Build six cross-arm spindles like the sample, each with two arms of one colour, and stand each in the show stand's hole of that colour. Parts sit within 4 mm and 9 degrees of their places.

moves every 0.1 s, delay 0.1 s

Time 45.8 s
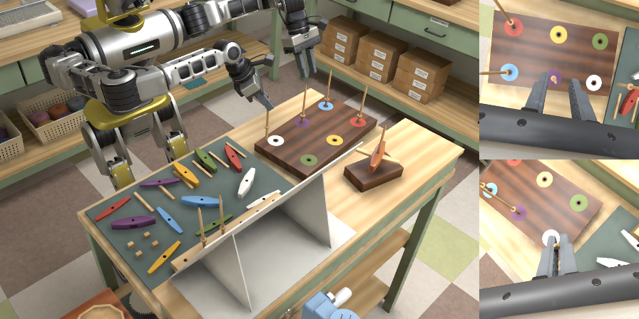C542 R527693524556583507512500401005e436651481 L555686555527591469425500434030e528660639

R512516517500496499500
R505512507500498500500
hold
hold
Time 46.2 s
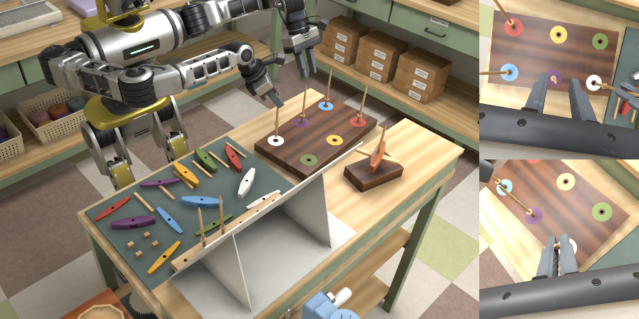C542 R533698533556582511520500402005e442655489 L555686555527591469425500434030e528660639

hold
hold
R500504498
R500509498
R500512498
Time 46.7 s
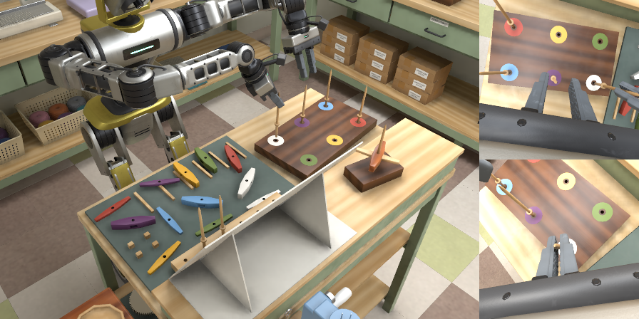C542 R533699533555582511520500402005e442655488 L555686555527591469425500434030e528660639

R500512499
R500515500
R500518500499500500500
R500512500
